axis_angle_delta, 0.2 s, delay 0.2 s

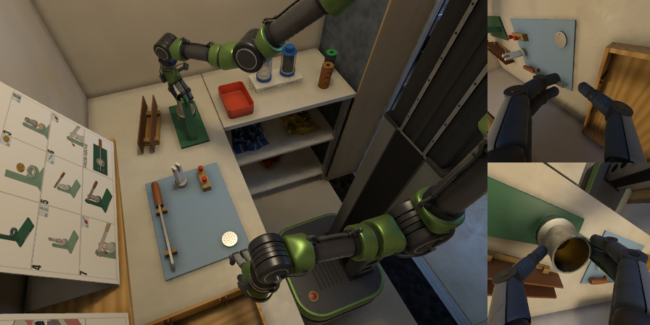R 492 -627 172, -18 33 -93, -44 82 38, 64, tips 0 -42 146, 12 40 147, -12 40 147. L 499 120 198, 20 -56 -80, 6 83 -56, 28, tips 0 23 145, 12 -22 147, -12 -22 147. Base. Camera 553 363 993, -18 -58 -80, -94 33 -2

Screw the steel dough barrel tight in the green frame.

right position: 0.0 0.0 0.0; rotation: 0.02 -0.04 1.00 4.5; gripper: 6.3; thumb: 0.0 0.1 0.0; index: 0.0 0.1 -0.1; middle: 0.0 0.0 0.0
left position: 0.0 0.0 0.0; gripper: 2.9; thumb: 0.0 0.0 0.0; index: 0.0 0.0 0.0; middle: 0.0 0.0 0.0
base: 0.0 0.0 0.0
